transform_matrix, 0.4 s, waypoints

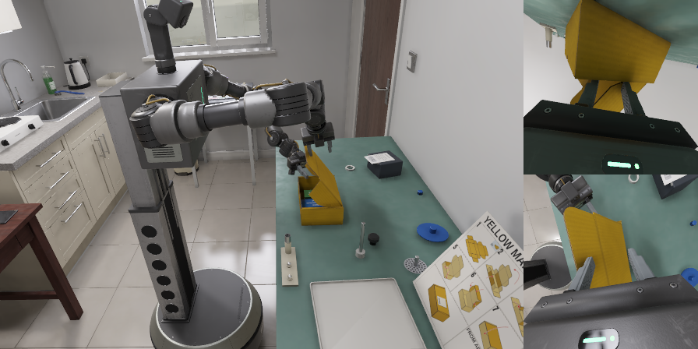R 556 28 256, 15 42 -89, 98 1 18, 60. L 533 138 92, 44 -88 -17, 90 44 -1, 40. Base. Camera 429 -1123 829, -7 86 -50, 100 5 -7
right matrix: -0.085 0.984 0.154 0.556 0.906 0.012 0.423 0.028 0.414 0.176 -0.893 0.256; gripper: 0.060
left matrix: -0.082 0.896 0.436 0.533 0.154 0.443 -0.883 0.138 -0.985 -0.006 -0.174 0.092; gripper: 0.040
base: 0.000 0.000 0.000

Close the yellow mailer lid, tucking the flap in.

right matrix: -0.078 0.984 0.158 0.528 0.907 0.004 0.422 0.025 0.414 0.176 -0.893 0.237
left matrix: -0.121 0.897 0.425 0.530 0.175 0.441 -0.881 0.138 -0.977 -0.033 -0.210 0.079
